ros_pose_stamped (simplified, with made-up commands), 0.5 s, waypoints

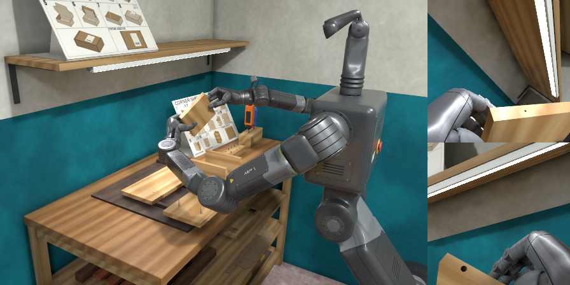R 559 -133 336, 37 83 -41, 90 -22 37, 11, tips 16 30 124, 21 56 125, 4 56 125, -12 55 121, -27 55 109. L 592 -51 279, -23 -97 6, -93 21 -30, 33, tips 15 -22 124, 21 -71 125, 4 -71 125, -13 -72 122, -27 -74 109. Base. Camera -175 1117 689, 46 -82 -34, -87 -50 3
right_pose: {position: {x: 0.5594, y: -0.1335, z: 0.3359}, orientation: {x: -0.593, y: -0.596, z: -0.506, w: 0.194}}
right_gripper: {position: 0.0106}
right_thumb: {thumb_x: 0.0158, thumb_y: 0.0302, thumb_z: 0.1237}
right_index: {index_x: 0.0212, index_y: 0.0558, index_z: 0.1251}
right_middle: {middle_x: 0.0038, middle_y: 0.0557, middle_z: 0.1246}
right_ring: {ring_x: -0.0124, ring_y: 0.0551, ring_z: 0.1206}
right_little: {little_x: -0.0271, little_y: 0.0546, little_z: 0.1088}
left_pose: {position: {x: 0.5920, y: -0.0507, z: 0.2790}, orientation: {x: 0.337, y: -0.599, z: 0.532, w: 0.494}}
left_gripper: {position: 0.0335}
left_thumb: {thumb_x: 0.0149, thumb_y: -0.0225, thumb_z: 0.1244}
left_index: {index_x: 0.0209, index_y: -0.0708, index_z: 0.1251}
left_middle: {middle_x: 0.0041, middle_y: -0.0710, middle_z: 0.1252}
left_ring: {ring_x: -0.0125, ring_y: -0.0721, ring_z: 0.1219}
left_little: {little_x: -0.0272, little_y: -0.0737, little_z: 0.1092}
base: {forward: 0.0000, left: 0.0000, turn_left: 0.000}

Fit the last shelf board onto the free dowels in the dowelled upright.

right_pose: {position: {x: 0.5598, y: -0.1335, z: 0.3358}, orientation: {x: -0.593, y: -0.595, z: -0.507, w: 0.194}}
right_gripper: {position: 0.0000}
right_thumb: {thumb_x: 0.0154, thumb_y: 0.0514, thumb_z: 0.1166}
right_index: {index_x: 0.0202, index_y: 0.0409, index_z: 0.1188}
right_middle: {middle_x: 0.0041, middle_y: 0.0517, middle_z: 0.1230}
right_ring: {ring_x: -0.0121, ring_y: 0.0539, ring_z: 0.1203}
right_little: {little_x: -0.0271, little_y: 0.0542, little_z: 0.1087}
left_pose: {position: {x: 0.5904, y: -0.0595, z: 0.2798}, orientation: {x: 0.337, y: -0.599, z: 0.532, w: 0.494}}
left_gripper: {position: 0.0339}
left_thumb: {thumb_x: 0.0150, thumb_y: -0.0221, thumb_z: 0.1245}
left_index: {index_x: 0.0209, index_y: -0.0710, index_z: 0.1251}
left_middle: {middle_x: 0.0042, middle_y: -0.0712, middle_z: 0.1253}
left_ring: {ring_x: -0.0125, ring_y: -0.0720, ring_z: 0.1219}
left_little: {little_x: -0.0271, little_y: -0.0735, little_z: 0.1092}
base: {forward: 0.0000, left: 0.0001, turn_left: 0.000}
